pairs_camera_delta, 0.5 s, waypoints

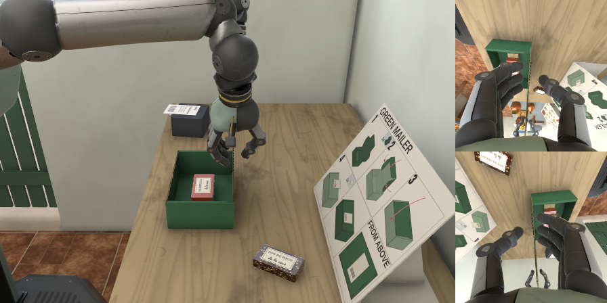R 15 1 877, 1 68 74, -100 -1 2, 23, tips 0 -23 143, 23 18 146, 0 18 146, -23 18 146. L 19 -167 1172, -1 98 21, 100 1 -1, 26, tips 0 22 145, 23 -21 146, 0 -21 146, -23 -21 146. Base. Camera 1465, 0 -87 -50

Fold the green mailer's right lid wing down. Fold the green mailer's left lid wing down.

R: position x=+0 y=+0 z=+0 grip=+3 thumb thumb_x=+0 thumb_y=+0 thumb_z=+1 index index_x=+0 index_y=+3 index_z=+1 middle middle_x=+0 middle_y=+3 middle_z=+1 ring ring_x=+0 ring_y=+3 ring_z=+1 | L: position x=+0 y=+0 z=+0 rotation rx=+0.0 ry=+0.0 rz=-0.1 grip=+1 thumb thumb_x=+0 thumb_y=+0 thumb_z=+0 index index_x=+0 index_y=+0 index_z=+0 middle middle_x=+0 middle_y=+1 middle_z=+0 ring ring_x=+0 ring_y=+0 ring_z=+0 | base forward=+0 left=+0 turn_left=+0.0
